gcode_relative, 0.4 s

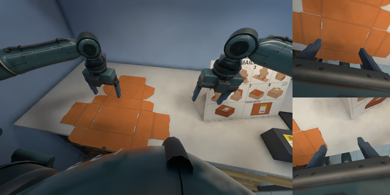R 433 -157 188, -1 0 -100, 2 -100 0, 83. L 405 260 162, 0 0 -100, 2 -100 0, 100. Base. Camera 107 17 508, 66 14 -74, 21 -98 0

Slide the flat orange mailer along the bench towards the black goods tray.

T1 G91 G1 X21.3 Y100.0 Z-42.1 A-0.3 B0.0 C1.0 S24.6
T2 G91 G1 X-27.1 Y21.9 Z-98.8 A0.0 B0.0 C1.3 S100.0
